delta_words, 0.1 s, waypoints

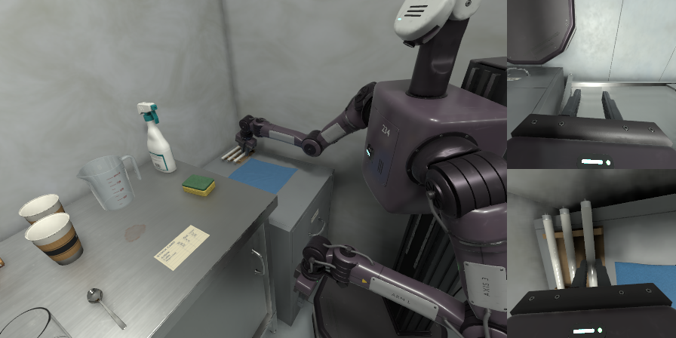R -109 666 1208, -17 95 27, 78 30 -55, 16. L 90 780 437, -17 98 -6, -58 -15 -80, 40. Base. Camera 1401, -5 54 84, 100 9 0

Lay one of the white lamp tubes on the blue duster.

R right 2 up 12 near 3 tipaway 0 close 2 L right 0 tipaway 0 B500500500
